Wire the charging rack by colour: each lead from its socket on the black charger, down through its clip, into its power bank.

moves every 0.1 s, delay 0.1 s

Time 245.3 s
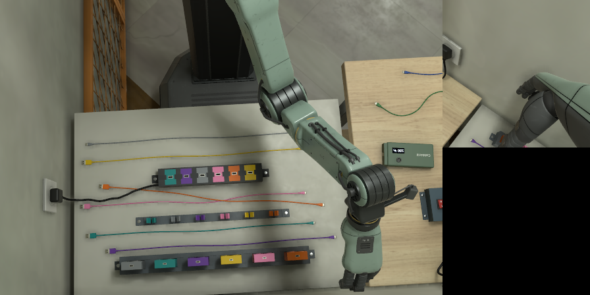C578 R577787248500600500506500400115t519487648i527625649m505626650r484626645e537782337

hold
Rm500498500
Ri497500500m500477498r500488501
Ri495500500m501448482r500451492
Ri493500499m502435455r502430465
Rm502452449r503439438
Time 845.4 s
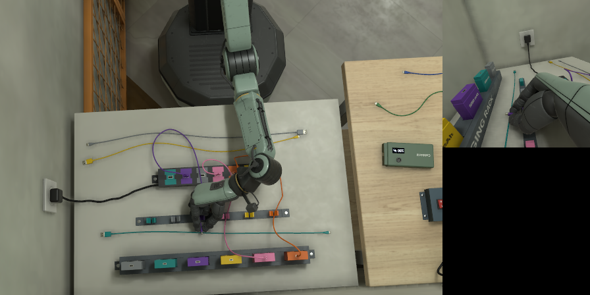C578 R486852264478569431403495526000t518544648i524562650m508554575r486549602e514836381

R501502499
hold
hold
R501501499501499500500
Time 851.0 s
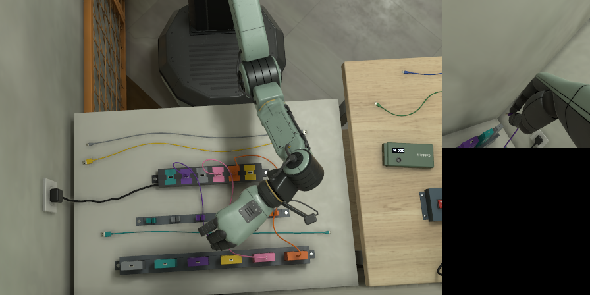C578 R497784251444578473446441440000t518544648i524562650m508554575r486549612e525802358

R482537478515487521500
R484549483517487520500
R488553488518487520500
R490556491517487520500
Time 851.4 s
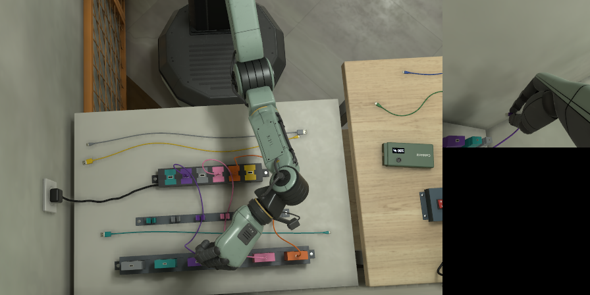C578 R489801242423561480482449416000t518544648i524562650m508554575r486549612e520810360

R491553494515488518500
R493546497510492512500
R495538498505495505500
R498528499
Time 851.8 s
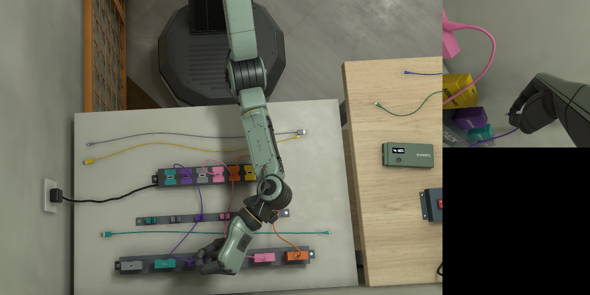C578 R486819240415549479501462408000t518544648i524562650m508554575r486549612e517818365

R500520501500499500500
R500510501
hold
R500500500
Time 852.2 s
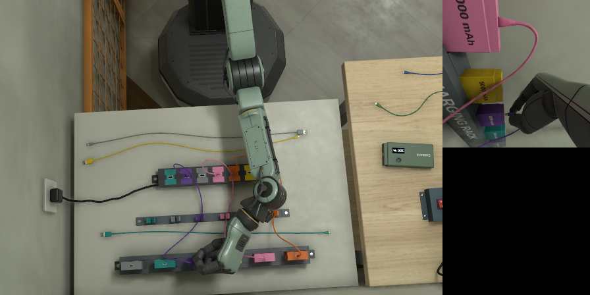C578 R486826240415548478503462407000t518544648i524562650m508554575r486549612e516820366

hold
Rr500497496
hold
Rr500497496
Rr501497496
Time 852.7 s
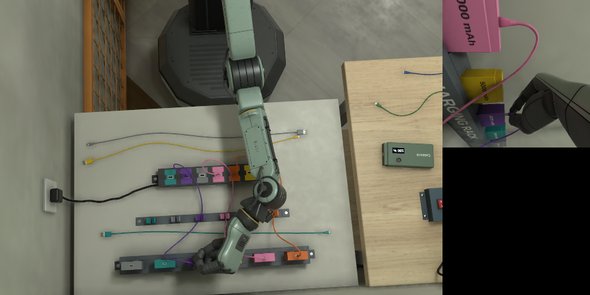C578 R486826240415549478503462407000t518544648i524562650m508554575r486546609e517819366

Rr501497496
Rr501498496
Rr500498496
hold
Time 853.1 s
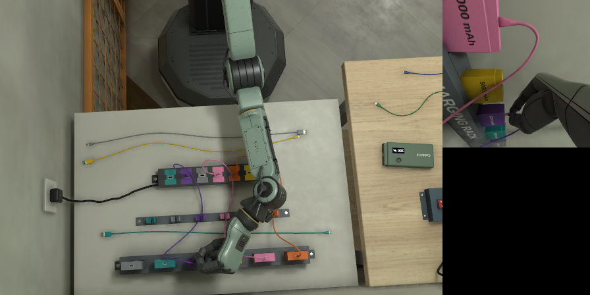C578 R486826240415549478503462407000t518544648i524562650m508554575r487543603e517819366

hold
hold
Rr500498496
hold
Rr500498496
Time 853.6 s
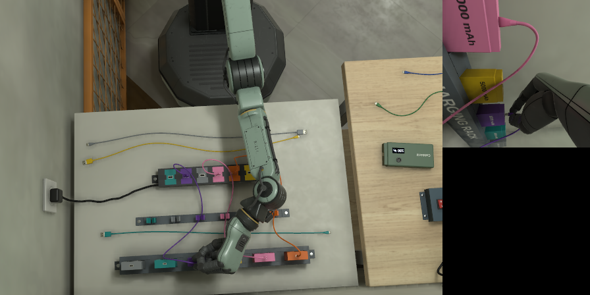C578 R486826240415549478503462407000t518544648i524562650m508554575r487540598e517819366

Rr501498496
Rr501498496
Rr500498496
Rr500499496
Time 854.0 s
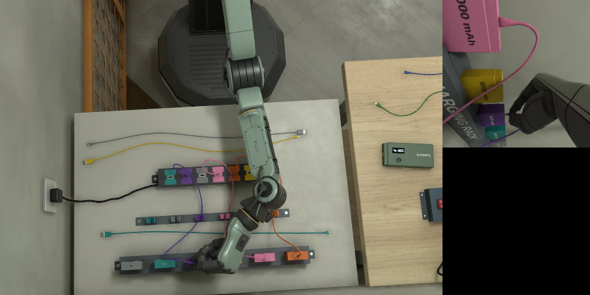C578 R486826240415549478503462407000t518544648i524562650m508554575r487538593e517819366

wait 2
Rr500499496
Rr500499496
Rr500499496
Rr500499496
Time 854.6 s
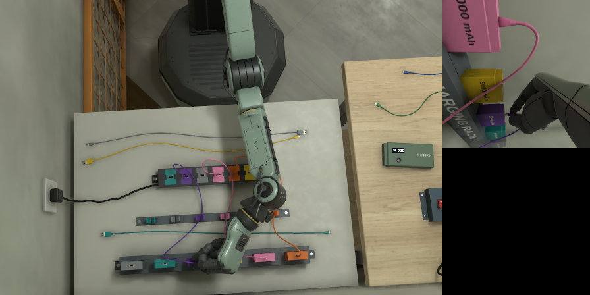C578 R486826240415549478503462407000t518544648i524562650m508554575r488537588e517819366

Rr500499496
Rr500499496
hold
hold
hold
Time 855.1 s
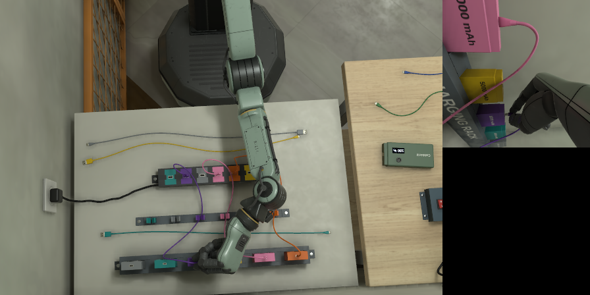C578 R486826240415549478503462407000t518544648i524562650m508554575r488536583e517819366

R500500500500501502500
R501500500500501503500
R502501500499501505500
R502501500499502506500
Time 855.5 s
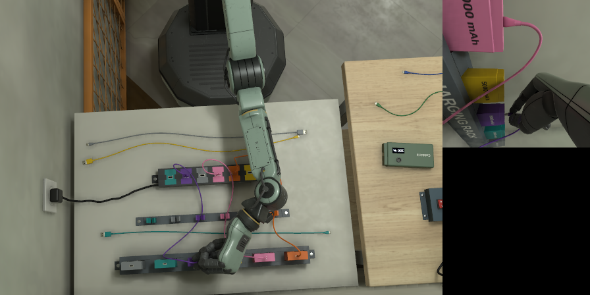C578 R486826240412543479504462408000t518544648i524562650m508554575r488536583e517819366

R502501500499501505500
R502501500499501504500
hold
hold
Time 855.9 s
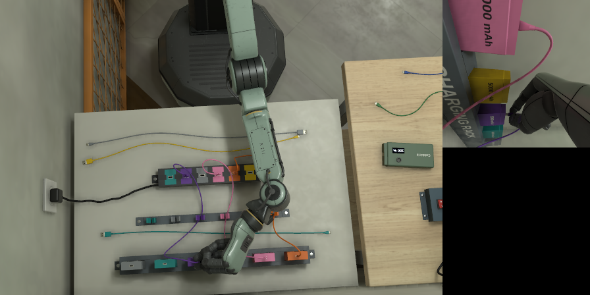C578 R487826240410539480504461408000t518544648i524562650m508554575r488536583e519818365

hold
hold
R499500500
R498500501
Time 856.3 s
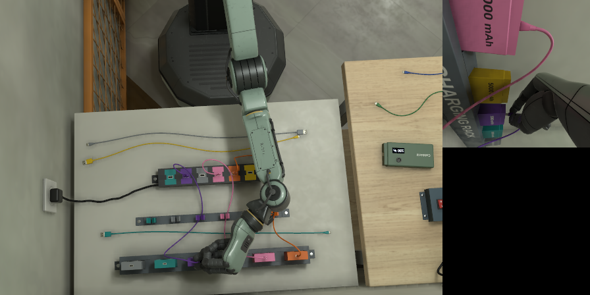C578 R486826240410539480504461408000t518544648i524562650m508554575r488536583e518818365

hold
R499500500
hold
hold
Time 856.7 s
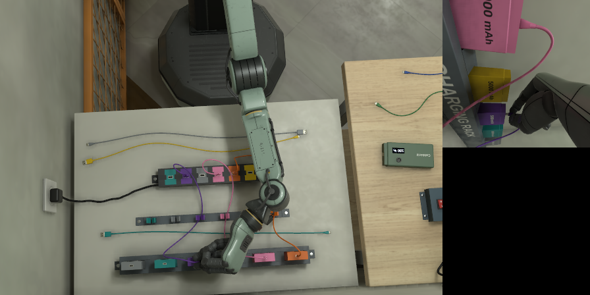C578 R486826240410539480504461408000t518544648i524562650m508554575r488536583e518818366

R500499500
R500498500
hold
hold
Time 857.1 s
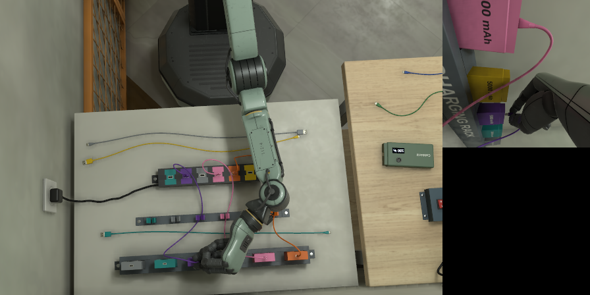C578 R486826240410539480504461408000t518544648i524562650m508554575r488536583e518818365

hold
hold
R501500500
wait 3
R500501500
R500502500
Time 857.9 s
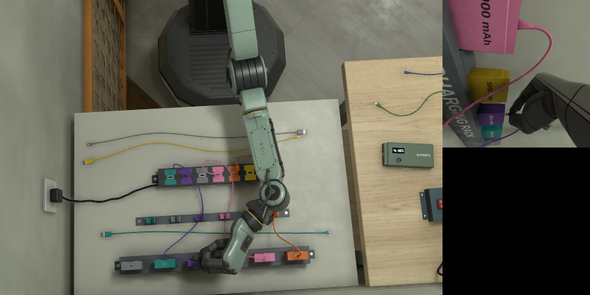C578 R486826240410539480504461408000t518544648i524562650m508554575r488536583e518818365

R500502500
R500502500
R500502500
R500502500
